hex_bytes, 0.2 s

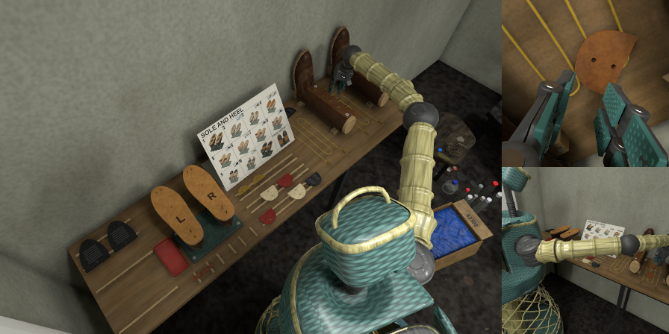R 399 1243 1263, -13 99 11, -99 -14 10, 33. Base. Camera 1299, -2 84 54, 100 3 0

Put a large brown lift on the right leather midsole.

8167ED82B8E07617EA6FC800800800
